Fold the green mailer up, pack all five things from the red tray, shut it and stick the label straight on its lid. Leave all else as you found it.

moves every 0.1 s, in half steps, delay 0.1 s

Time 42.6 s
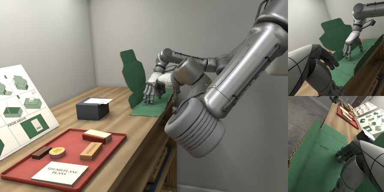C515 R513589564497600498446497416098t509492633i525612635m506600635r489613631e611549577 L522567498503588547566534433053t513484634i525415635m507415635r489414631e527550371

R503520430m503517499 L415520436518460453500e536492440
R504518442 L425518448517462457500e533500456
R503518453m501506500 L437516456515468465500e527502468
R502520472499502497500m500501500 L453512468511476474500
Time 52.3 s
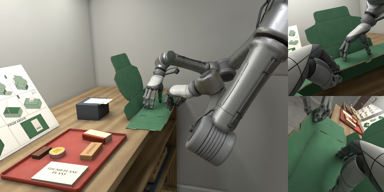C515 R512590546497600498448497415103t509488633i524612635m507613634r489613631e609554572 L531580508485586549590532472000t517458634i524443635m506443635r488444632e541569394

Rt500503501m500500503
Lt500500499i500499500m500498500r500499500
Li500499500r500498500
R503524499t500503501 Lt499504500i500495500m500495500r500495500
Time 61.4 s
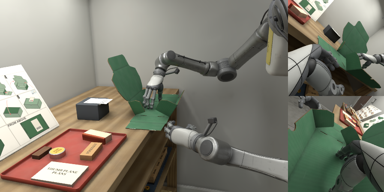C515 R512590546497600497448496415103t509490633i524612635m507613636r489613631e609554572 L535593474516505599599502484047t513481634i525417635m507417636r488416632e606573358

L472556520537476493500
Rm500498501 L453524524518482495500
L449506522508488497500
L458500517505490498500e489510546
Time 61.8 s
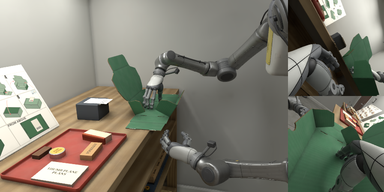C515 R512590546497600498448497414103t509490633i524612635m506613635r489613631e609553572 L527602478500480598600500500047t513481634i525417635m507417636r488416632e617581383

L475500510e497506530
hold
hold
Rt501506501m499498502
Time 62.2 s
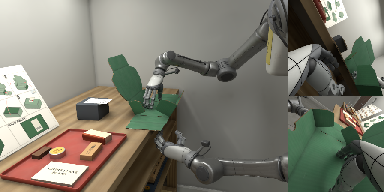C515 R512590546497600498448497415103t509490633i524612635m507613635r489613631e609553572 L523602480497479598600500503047t513481634i525417635m507417636r488416632e615582389

L500496500497500501500
L498476499495500502500
Rt501507502 L500452500492500503500
L500434504486500506500
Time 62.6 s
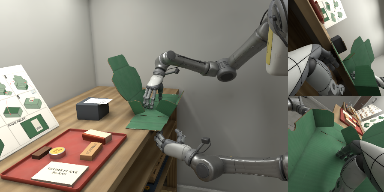C515 R512590546497600498448497414103t509489632i524612635m506613635r489613631e609553572 L523597480497482598600501503048t513481634i525417635m507417636r488416632e616581387

Rm499498502 L498426513480502510500
Rt501508502 L492434516475510514500
L484448519472518520500i501500500
Rm500497502 L478458523473524523500
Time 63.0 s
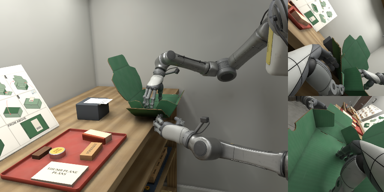C515 R513590546497600498448497414103t509490633i524612635m506613635r489613631e609553572 L522585483503498600600509497047t513481634i524418635m507417636r488416632e614581380

L474466525475524523500
Rt501509502 L474470530476526526500i501498501
L476474535480524528500
Rt501510503 L482480547484520523500
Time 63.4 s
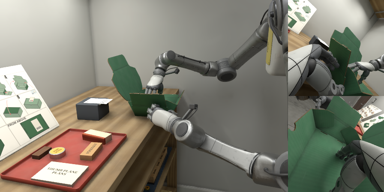C515 R512590546497600498448497415103t509489633i524612635m507613635r489613631e609554572 L518579488519518596594525476047t513481634i525418635m507417636r488416632e587578367

L491486549489516517500i501498500
Rt502511503 L498492521i500497500
L503498484501500498500
Rm499498502 L505504453505490489500
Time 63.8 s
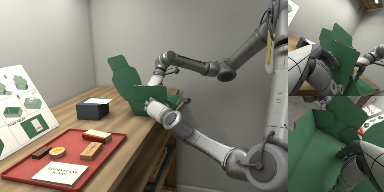C515 R512590546497600498448497415103t509490633i524612635m507613635r489613631e609554572 L516576495525526593589532467048t513481634i525417636m507417636r488416632e570574367

L505508440503482484500
L511514450499470479500
L515518469493462479500i500501500
L517522479489458477500
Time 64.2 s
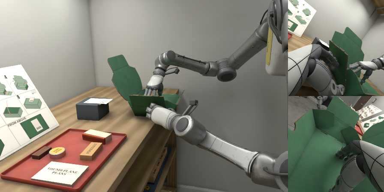C515 R512590546497600498448497414103t509490633i524612635m507613635r489613631e609553572 L518579484513523596596521482049t513481634i525415636m507417636r488416632e584575362

L519522480487458476500e609514542
Rm499497502 L517522479487458476500i500501500e604510551
L514520480488458479500e599508562
L512516486491464482500
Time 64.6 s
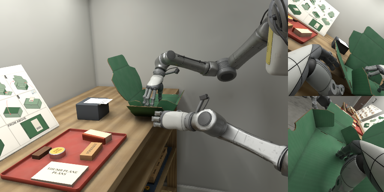C515 R512590546497600498448497414103t509490633i524612635m507613635r489613631e609553572 L520583479488532594599504511048t513481634i525416636m507417636r488416632e607578370

L510512489494474486500
L504508493495486491500
L499504497
hold
